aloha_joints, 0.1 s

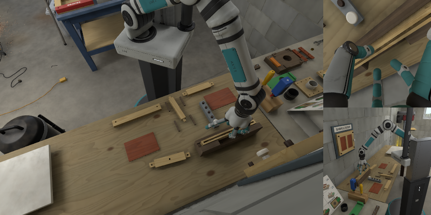R joints -69 50 91 -1 38 27, 272 550 136, 2 1 -100, 73 68 2, 48, tips 0 -23 146, 111 -37 129, 22 29 147, -21 29 146, -111 -36 130. Torso joints 812. Base. Camera 683 422 906, -44 -26 -86, -40 91 -7
[-1.207, 0.871, 1.582, -0.024, 0.670, 0.472, 0.30, 0.000, -0.023, 0.146, 0.111, -0.037, 0.129, 0.022, 0.029, 0.147, -0.021, 0.029, 0.146, -0.111, -0.036, 0.130, 0.812, 0.000, 0.000, 0.000]

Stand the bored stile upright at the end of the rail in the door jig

[-1.206, 0.871, 1.584, -0.024, 0.670, 0.480, 0.31, 0.000, -0.027, 0.146, 0.111, -0.036, 0.130, 0.020, 0.027, 0.147, -0.020, 0.027, 0.146, -0.111, -0.036, 0.130, 0.812, 0.000, 0.000, 0.000]
